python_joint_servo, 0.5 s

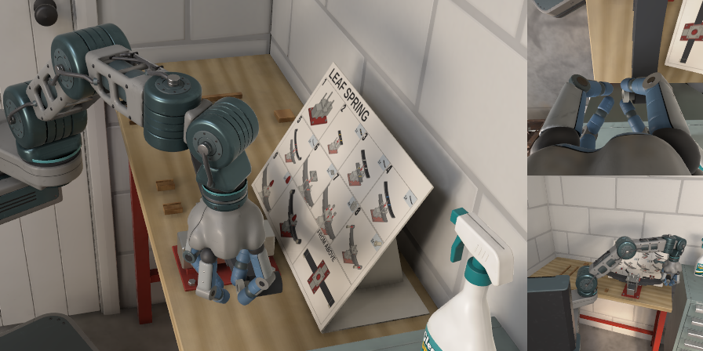R joints 73 19 41 54 -23 83 -1, 138 -645 147, 5 -2 -100, 38 -92 3, 25, tips 0 -18 154, 26 0 157, 0 26 157, -16 0 152. Torso joints 572. Base. Camera -388 -1307 913, 55 62 -56, 77 -64 5
arm.servo_j([1.267, 0.330, 0.714, 0.947, -0.407, 1.455, -0.014])
arm.gripper.move(0.025)
arm.move_thumb(0.000, -0.018, 0.154)
arm.move_index(0.026, 0.000, 0.157)
arm.move_middle(0.000, 0.026, 0.157)
arm.move_ring(-0.016, 0.000, 0.152)
torso.move(0.572)
base.move(0.000, 0.000, 0.000)

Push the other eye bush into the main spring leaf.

arm.servo_j([1.284, 0.306, 0.717, 0.940, -0.429, 1.456, 0.015])
arm.gripper.move(0.010)
arm.move_index(0.013, 0.000, 0.152)
arm.move_middle(0.000, 0.013, 0.152)
